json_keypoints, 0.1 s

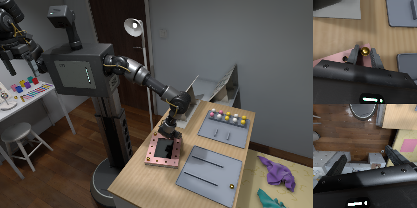R 385 -52 742, 0 0 -100, 0 100 0, 110. L -33 559 48, -56 32 -77, 49 87 1, 33. Base. Camera 1014 683 1100, -78 -20 -59, -21 98 -6
{"right": {"points": [384.6, -51.8, 861.9, 384.5, -116.8, 741.9, 384.5, 13.2, 741.9]}, "left": {"points": [33.6, 520.6, 139.5, -20.4, 582.1, 47.9, -46.4, 536.0, 47.6]}, "base": [0.0, 0.0, 0.000]}

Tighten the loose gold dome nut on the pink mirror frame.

{"right": {"points": [383.6, -51.0, 862.2, 383.6, -116.0, 742.2, 383.6, 14.0, 742.2]}, "left": {"points": [42.1, 549.0, 139.9, -29.9, 586.3, 47.6, -37.7, 533.9, 47.6]}, "base": [-0.1, 0.0, 0.000]}
